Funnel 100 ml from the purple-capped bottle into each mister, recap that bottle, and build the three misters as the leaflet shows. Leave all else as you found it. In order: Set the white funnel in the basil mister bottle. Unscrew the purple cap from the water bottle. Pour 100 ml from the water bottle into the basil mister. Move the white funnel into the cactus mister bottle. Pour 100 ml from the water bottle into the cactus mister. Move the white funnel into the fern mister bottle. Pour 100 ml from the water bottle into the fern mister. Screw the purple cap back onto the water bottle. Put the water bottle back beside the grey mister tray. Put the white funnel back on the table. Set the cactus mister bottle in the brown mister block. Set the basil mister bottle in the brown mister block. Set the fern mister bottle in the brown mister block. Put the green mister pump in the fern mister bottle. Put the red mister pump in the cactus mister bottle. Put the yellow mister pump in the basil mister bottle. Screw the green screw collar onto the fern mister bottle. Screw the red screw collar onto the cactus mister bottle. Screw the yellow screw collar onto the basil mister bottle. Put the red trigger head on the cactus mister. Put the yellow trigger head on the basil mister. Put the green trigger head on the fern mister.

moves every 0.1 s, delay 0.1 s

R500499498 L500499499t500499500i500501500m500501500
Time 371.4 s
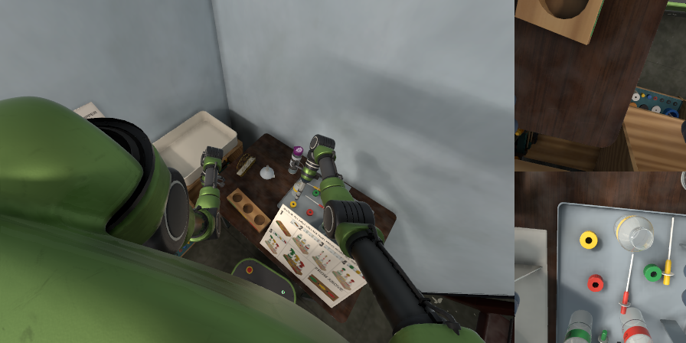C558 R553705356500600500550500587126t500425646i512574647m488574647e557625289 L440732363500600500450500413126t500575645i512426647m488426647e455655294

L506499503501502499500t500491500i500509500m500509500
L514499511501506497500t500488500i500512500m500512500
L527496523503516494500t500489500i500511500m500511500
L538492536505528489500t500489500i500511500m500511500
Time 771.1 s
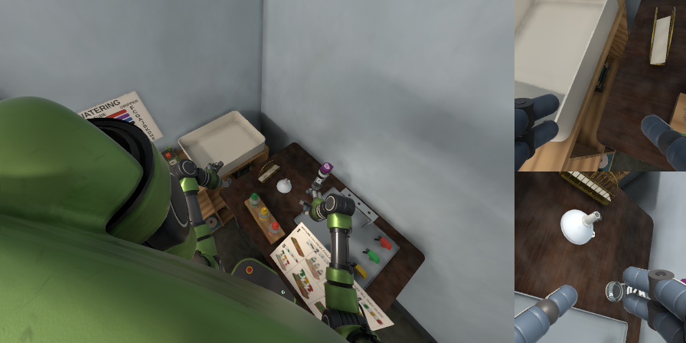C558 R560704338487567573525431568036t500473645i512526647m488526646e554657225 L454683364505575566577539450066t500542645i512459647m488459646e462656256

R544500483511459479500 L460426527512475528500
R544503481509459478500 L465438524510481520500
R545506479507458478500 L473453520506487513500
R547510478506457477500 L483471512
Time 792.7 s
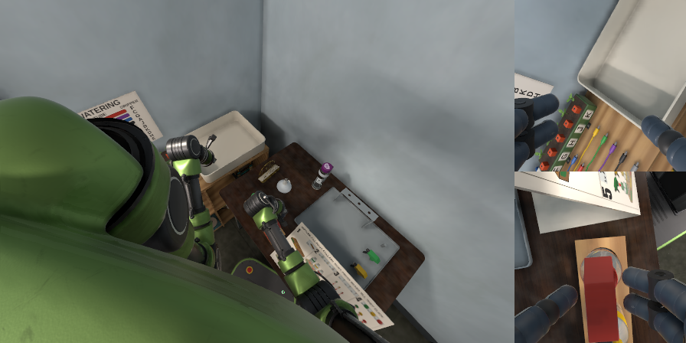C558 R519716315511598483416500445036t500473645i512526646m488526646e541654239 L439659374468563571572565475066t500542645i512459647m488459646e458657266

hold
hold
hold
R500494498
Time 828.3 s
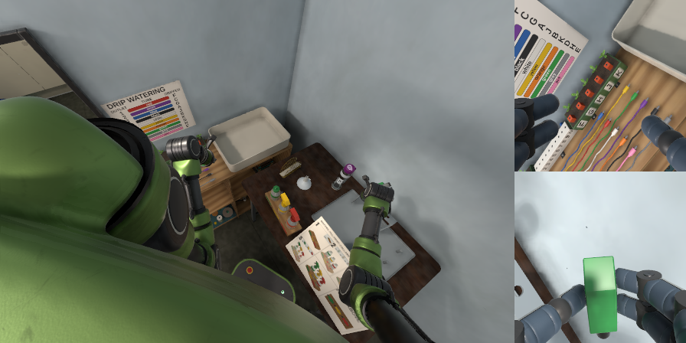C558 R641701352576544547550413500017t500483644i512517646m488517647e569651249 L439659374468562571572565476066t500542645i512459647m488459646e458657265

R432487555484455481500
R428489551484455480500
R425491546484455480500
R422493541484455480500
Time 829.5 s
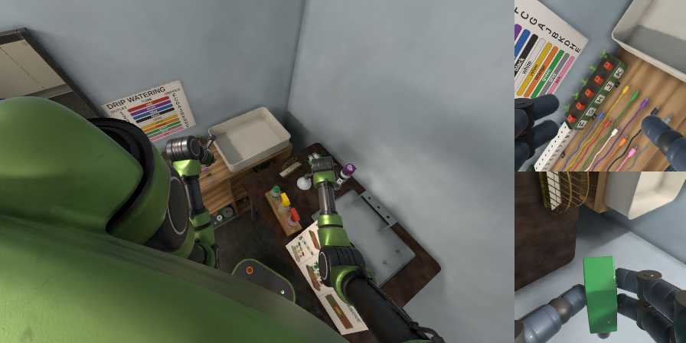C558 R566698387496559581438436544017t500483644i512517646m488517647e555646263 L439659374468562571572565476066t500542645i512459647m488459646e458657265

R426511490482456477500
R431512486482456476500
R435513481482456476500
R441514477482456475500
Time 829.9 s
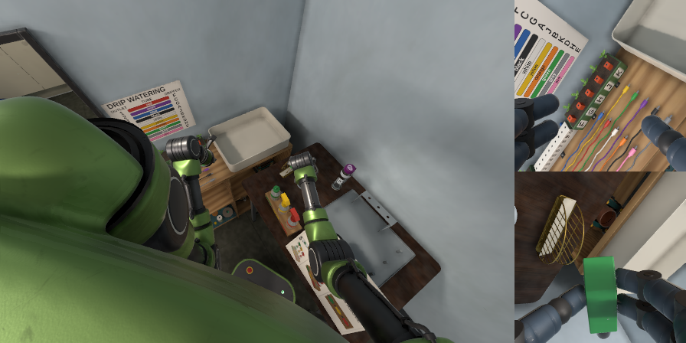C558 R543702384479577561409462517017t500483644i512517646m488517647e548643267 L439659374468562571572565476066t500542645i512459647m488459646e458657265

R447516473482457475500
R456520469482458474500
R464522468482461475500
R476523471486468479500
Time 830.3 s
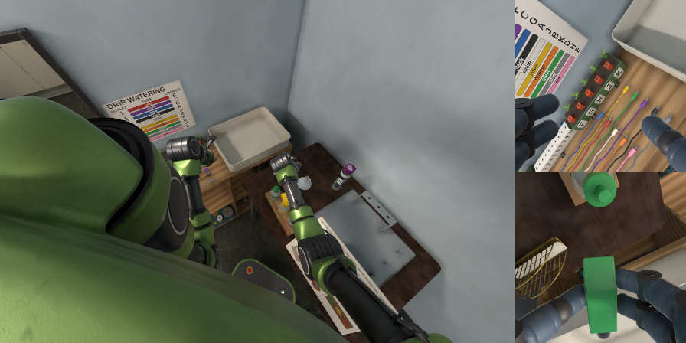C558 R526708375480592534404488477017t500483644i512517646m488517647e541641269 L439659374468562571572565476066t500542645i512459647m488459646e458657265

R486521477490477485500
R494515485494487491500t500523490i500478490m500476489
R498508492497494496500
hold
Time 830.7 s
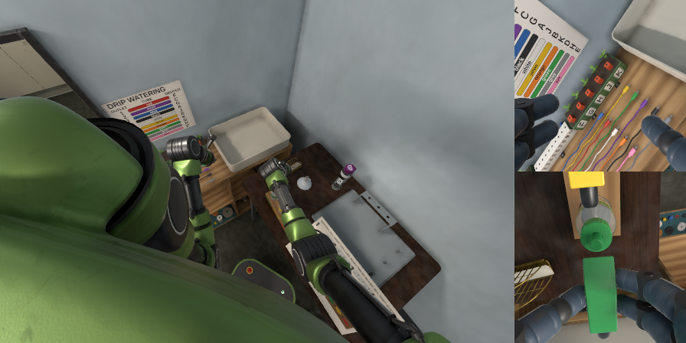C558 R522715368490598519411500454017t500483645i512517646m488517647e537641269 L439659374468562571572565476066t500542645i512459647m488459646e458657265

hold
hold
hold
hold
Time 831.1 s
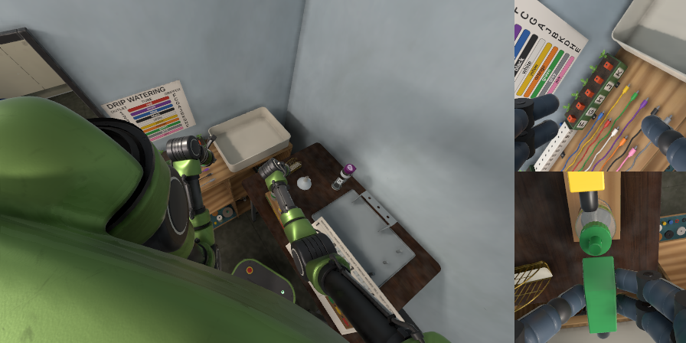C558 R522715368490598519412500453017t500483645i512517646m488516647e537641269 L439659374468562571572565476066t500542645i512459647m488459646e458657265

R501498498
hold
hold
R501499498
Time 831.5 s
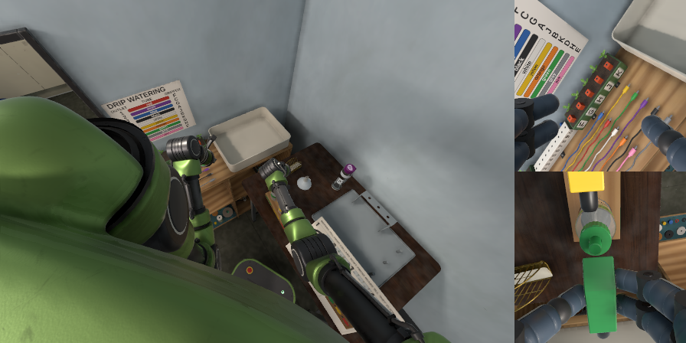C558 R522715368490598519412500453017t500483645i512517646m488516647e537641269 L439659374468562571572565476066t500542645i512459647m488459646e458657265

hold
hold
hold
hold
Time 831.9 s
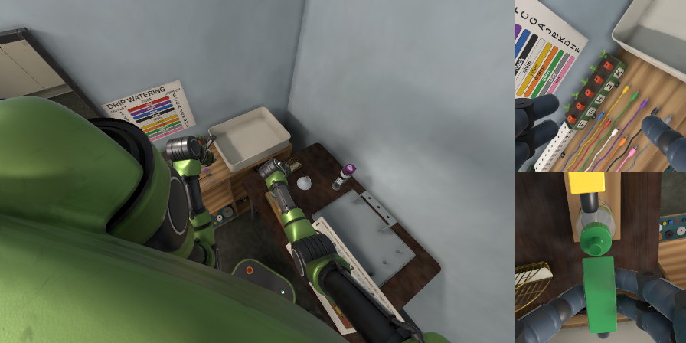C558 R522715368490598519412500453017t500483645i512517646m488516647e537641269 L439659374468562571572565476066t500542645i512459647m488459646e458657265

hold
hold
hold
hold
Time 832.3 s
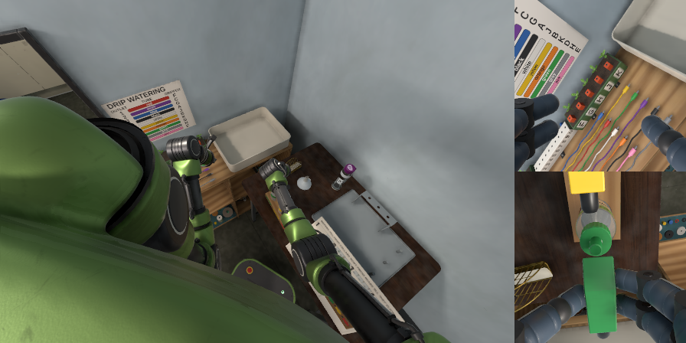C558 R522715368490598519412500453017t500483645i512517646m488516647e537641269 L439659374468562571572565476066t500542645i512459647m488459646e458657265

hold
R503500495
R506502491
R507505490
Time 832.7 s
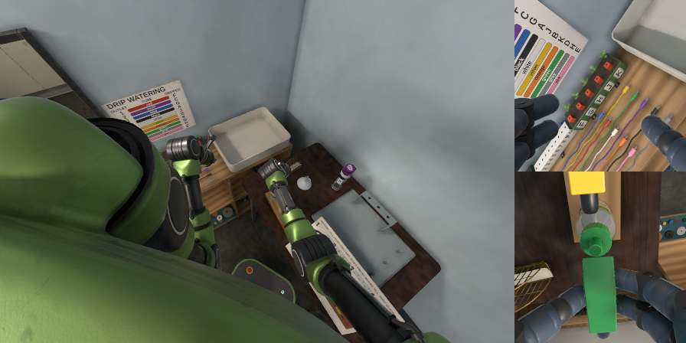C558 R523715367490598519412500453017t500483645i512517646m488516647e537642268 L439659374468562571572565476066t500542645i512459647m488459646e458657265

R505506492
R503505495
R501505497
R501505498
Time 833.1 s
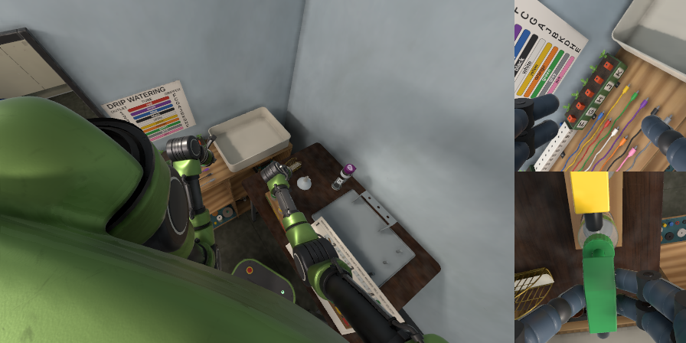C558 R524717366490598519412500453017t500483645i512517646m488516647e538643266 L439659374468562571572565476066t500542645i512459647m488459646e458657265

R500505498
R501505498
R501504498
hold
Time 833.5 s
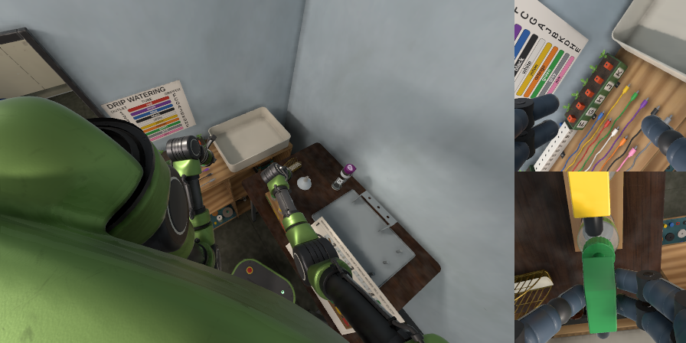C558 R524719365490598519412500453017t500483645i512517646m488516647e538643266 L439659374468562571572565476066t500542645i512459647m488459646e458657265

hold
R500500499
hold
hold
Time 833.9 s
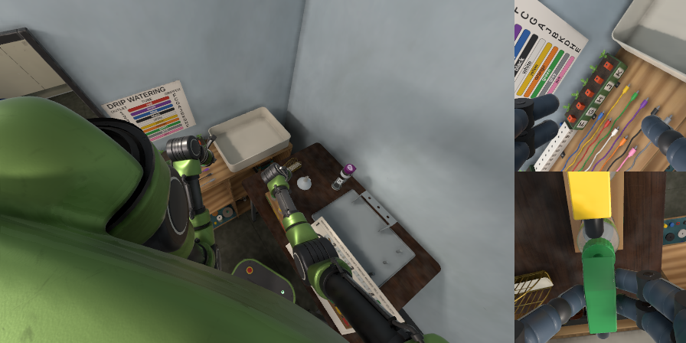C558 R524719366490598519412500453017t500483645i512517646m488516646e538642267 L439659374468562571572565476066t500542645i512459647m488459646e458657265

hold
hold
R501502498
R501505498
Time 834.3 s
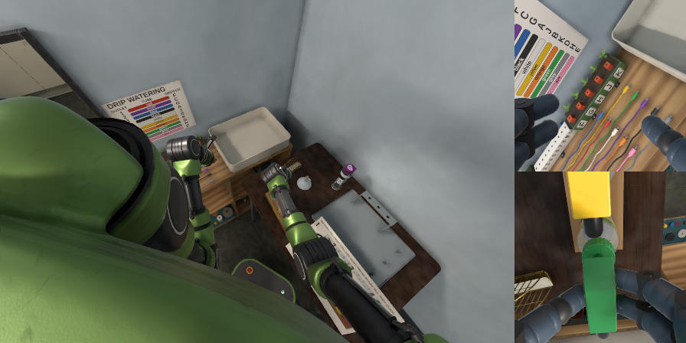C558 R524719366490598519412500453017t500483645i512517646m488516646e538642267 L439659374468562571572565476066t500542645i512459647m488459646e458657265

R501509498
R500512498
R501514498
R500513498
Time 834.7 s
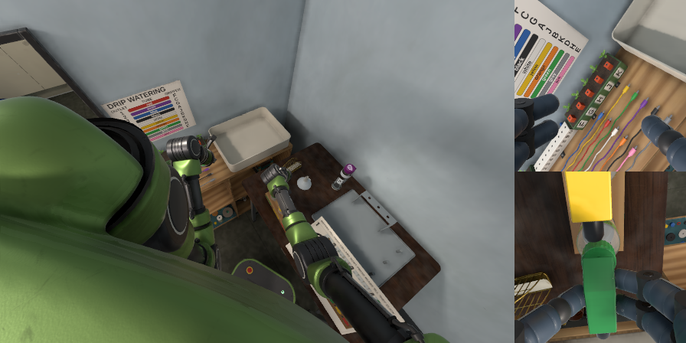C558 R524721366490598519412500453017t500483645i512517646m488516646e538642268 L439659374468562571572565476066t500542645i512459647m488459646e458657266

R501513498
R501514497
Rt500526487i500482493m500479491
hold
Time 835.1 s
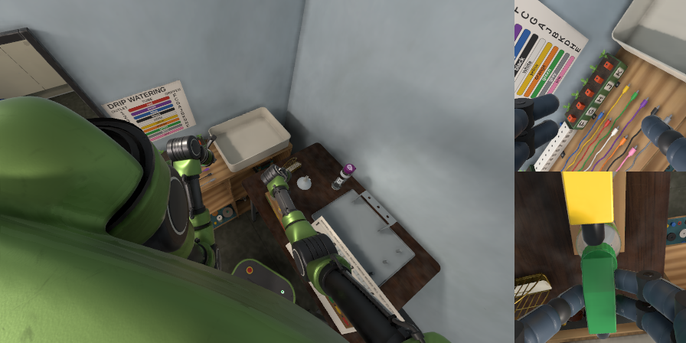C558 R524723367490598519412500453017t500483645i512517645m488516646e537641270 L439659374468562571572565476066t500542645i512459647m488459646e458657266

R501507497
R501504497
R501499497
R500495497
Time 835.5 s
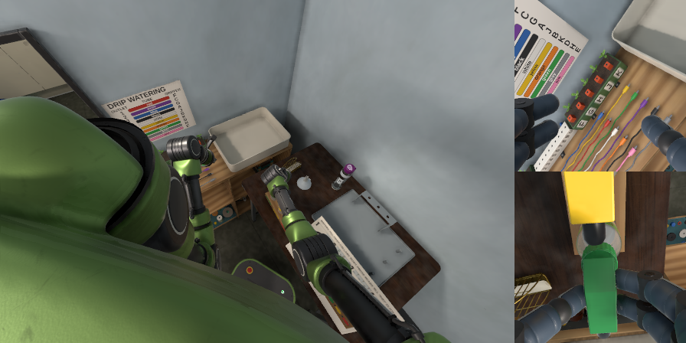C558 R524723367490598519412500453017t500483644i512517645m488517646e537641269 L439659374468562571572565476066t500542645i512459647m488459646e458657266

R500493497
R500491498
hold
R500494498
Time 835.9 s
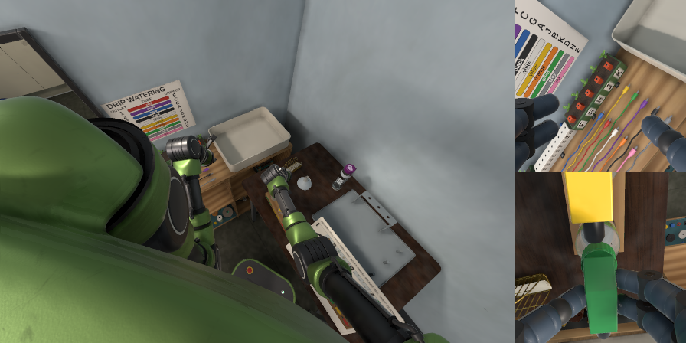C558 R524721365490598519412500453017t500484644i512518646m488517646e538642267 L439659374468562571572565476066t500542645i512459647m488459646e458657265

hold
hold
hold
hold
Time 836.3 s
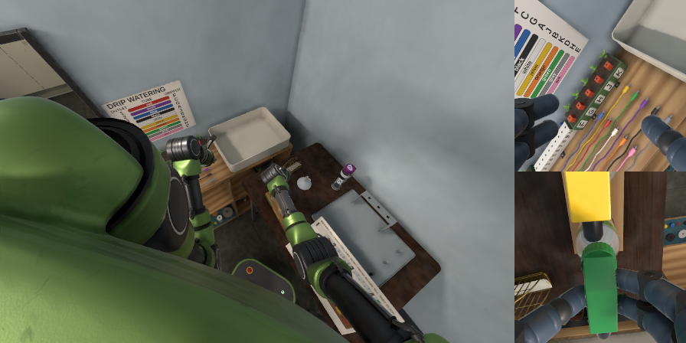C558 R524721365490598519412500453017t500484644i512518646m488517646e538642267 L439659374468562571572565476066t500542645i512459647m488459646e458657265

hold
hold
hold
hold
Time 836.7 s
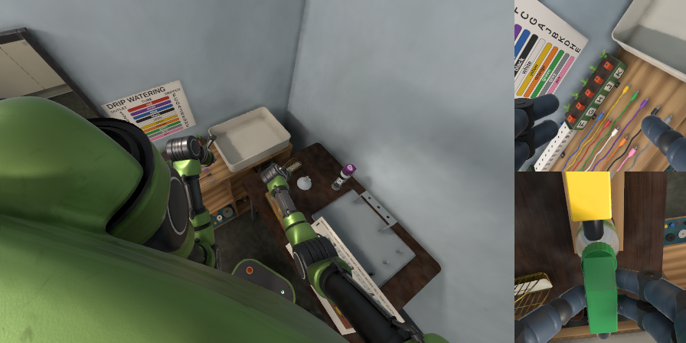C558 R524721365490598519412500453017t500484644i512518646m488517646e538642267 L439659374468562571572565476066t500542645i512459647m488459646e458657265

hold
R501502499
R501505499t500519491i500485494m500483493
Rt500507497i500495498m500494498
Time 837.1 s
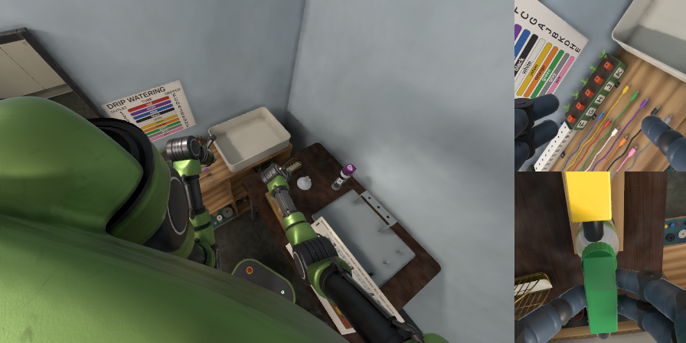C558 R524721365490598519412500453017t500484644i512518646m488517646e538642267 L439659374468562571572565476066t500542645i512459647m488459646e458657265

Rt500499500i500501500m500501500
R500500498t500498500i500502500m500502500
Rt500497500i500503500m500503500
Rt500497500i500504500m500504500
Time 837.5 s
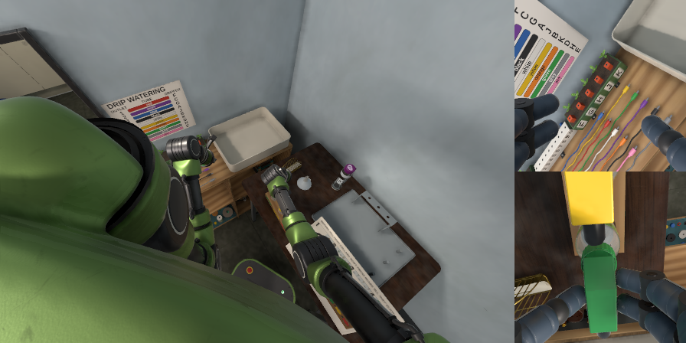C558 R524722365490598519412500453023t500480645i512520646m488519647e538642267 L439659374468562571572565476066t500542645i512459647m488459646e458657265

Rt500493500i500506500m500507500
R500500499t500494501i500504501
hold
Rm500501500
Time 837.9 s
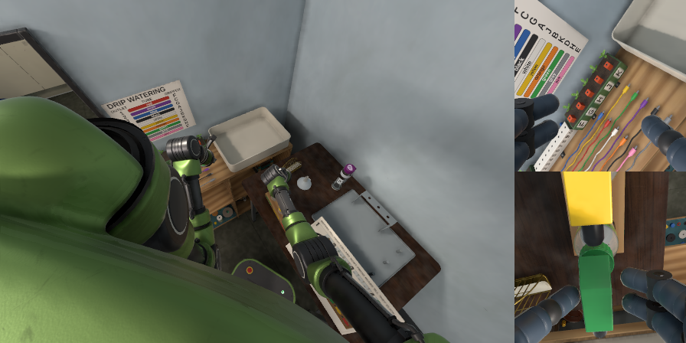C558 R524722365490598519412500453035t500474645i512525647m488526647e538642268 L439659374468562571572565476066t500542645i512459647m488459646e458657265

Rt500499500i500501500
hold
hold
hold
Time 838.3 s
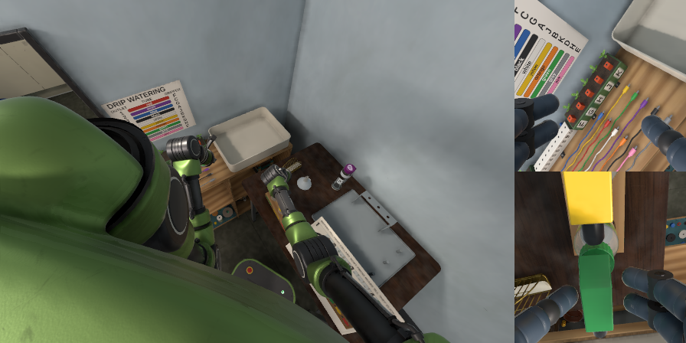C558 R524722365490598519412500453036t500473645i512526647m488526647e538642268 L439659374468562571572565476066t500542645i512459647m488459646e458657265

hold
hold
hold
hold
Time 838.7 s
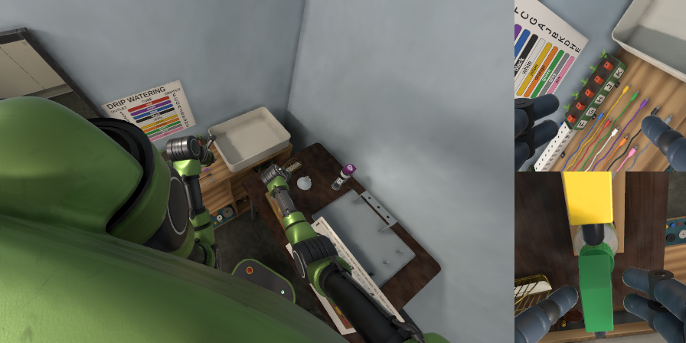C558 R524722366490598519412500453036t500473645i512526647m488526647e538642268 L439659374468562571572565476066t500542645i512459647m488459646e458657265

hold
hold
hold
hold
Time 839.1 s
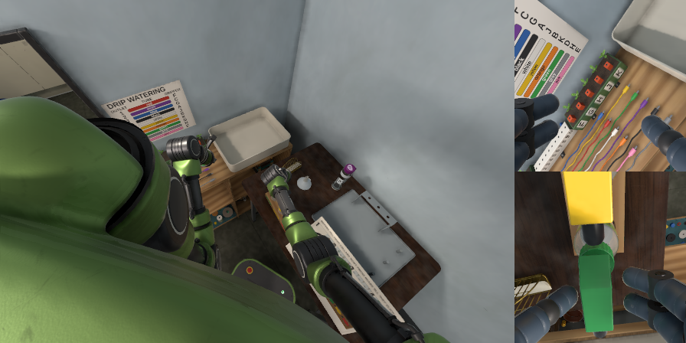C558 R524722365490598519412500453036t500473645i512526647m488526647e538642268 L439659374468562571572565476066t500542645i512459647m488459646e458657265

R501494498
R500487498t500496500i500504500m500504500
R500477498t500487500i500512500m500513500
R500467497t500483500i500516500m500517500
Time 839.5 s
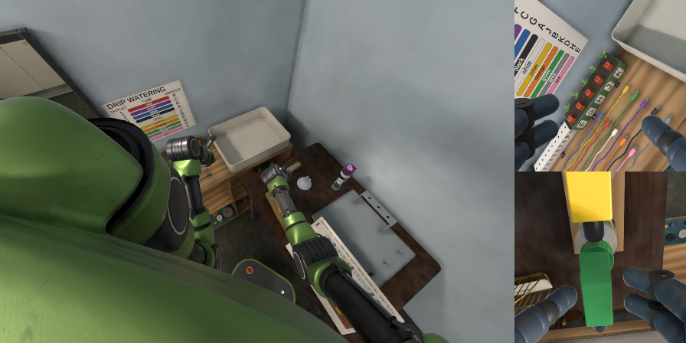C558 R524720365490598519412500453040t500471645i512528647m488528647e538642267 L439659374468562571572565476066t500542645i512459647m488459646e458657265

R498455493t500487500
R494446487
R488440478
R484441470m500501500
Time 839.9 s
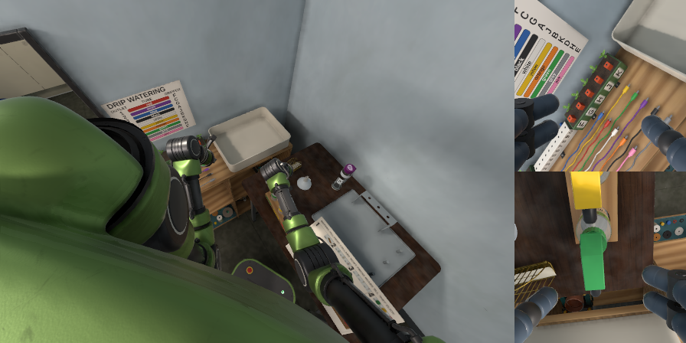C558 R522704363490598519412500453069t500456645i512542647m488543647e538646261 L439659374468562571572565476066t500542645i512459647m488459646e458657265

R485450471
R488463476
R493478485
hold
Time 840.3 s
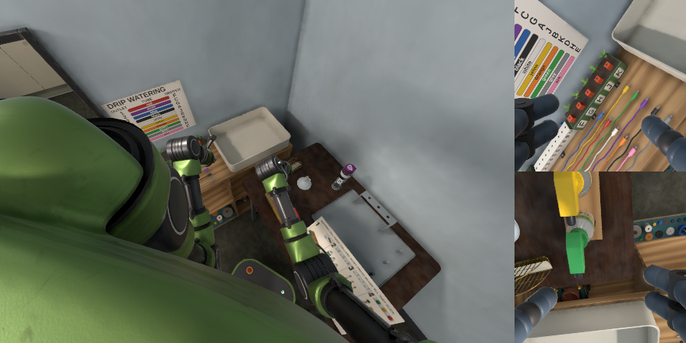C558 R518692356490598519412500453069t500456645i512542647m488543647e538648257 L439659374468562571572565476066t500542645i512459647m488459646e458657266

hold
R500498498
hold
hold
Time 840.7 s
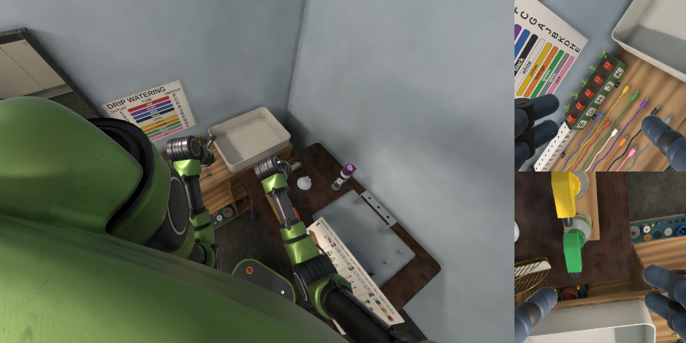C558 R518690355490598519412500453069t500456645i512542647m488543647e538648256 L439659374468562571572565476066t500542645i512459647m488459646e458657265

hold
hold
hold
hold
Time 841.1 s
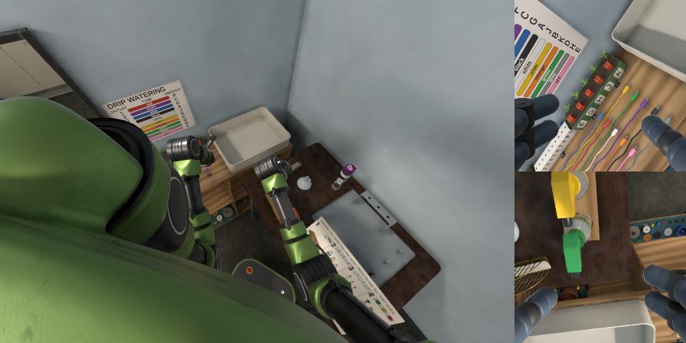C558 R518690355490598519412500453069t500456645i512542647m488543647e538648256 L439659374468562571572565476066t500542645i512459647m488459646e458657266

hold
hold
hold
hold
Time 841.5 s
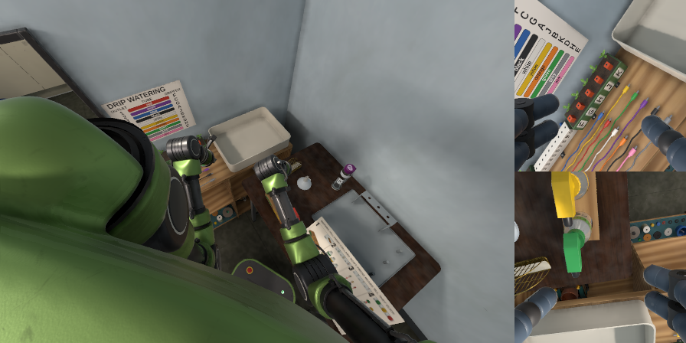C558 R518690355490598519412500453069t500456645i512542647m488543647e538648256 L439659374468562571572565476066t500542645i512459647m488459646e458657265

hold
hold
hold
hold
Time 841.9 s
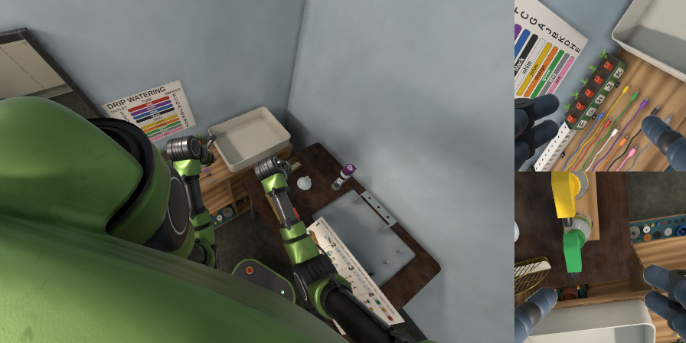C558 R518690355490598519412500453069t500456645i512542647m488543647e538648256 L439659374468562571572565476066t500542645i512459647m488459646e458657265

hold
hold
hold
hold
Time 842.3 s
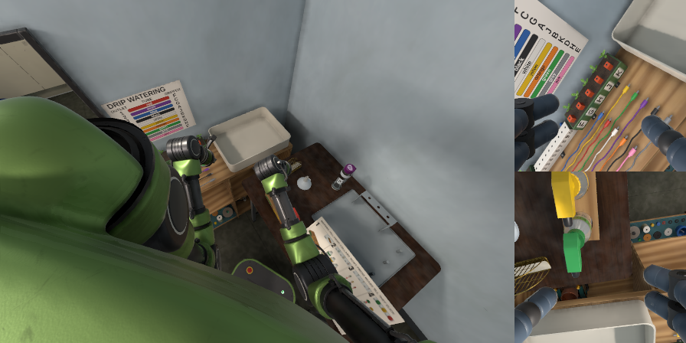C558 R518690355490598519412500453069t500456645i512542647m488543647e538648256 L439659374468562571572565476066t500542645i512459647m488459646e458657265

hold
hold
hold
hold
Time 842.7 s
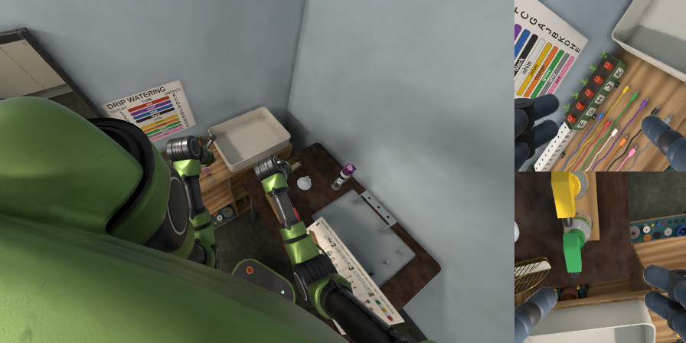C558 R518690355490598519412500453069t500456645i512542647m488543647e538648256 L439659374468562571572565476066t500542645i512459647m488459646e458657265

hold
hold
hold
hold
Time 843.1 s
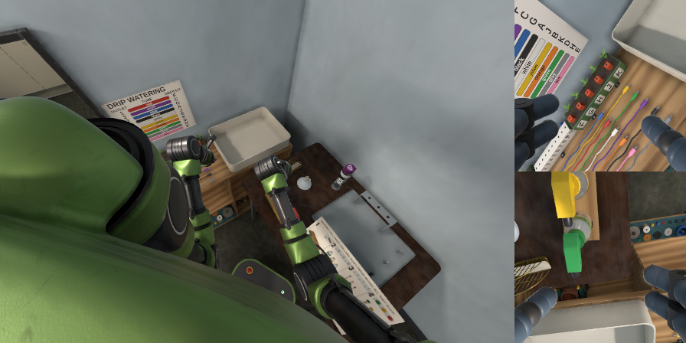C558 R518690355490598519412500453069t500456645i512542647m488543647e538648256 L439659374468562571572565476066t500542645i512459647m488459646e458657265

hold
hold
hold
hold
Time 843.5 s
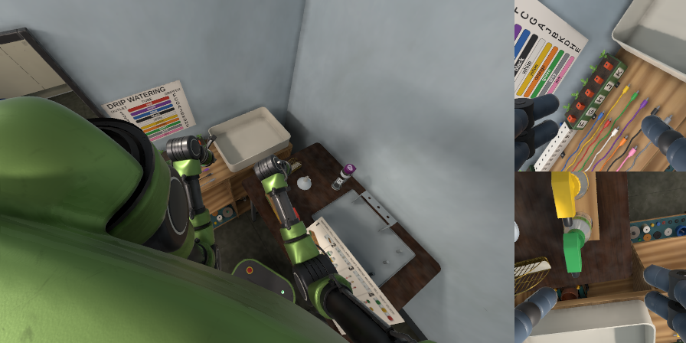C558 R518690355490598519412500453069t500456645i512542647m488543647e538648256 L439659374468562571572565476066t500542645i512459647m488459646e458657265

hold
hold
hold
hold
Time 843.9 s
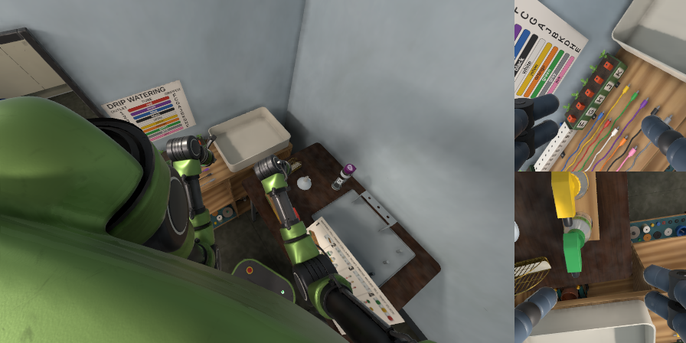C558 R518690355490598519412500453069t500456645i512542647m488543647e538648256 L439659374468562571572565476066t500542645i512459647m488459646e458657265

done
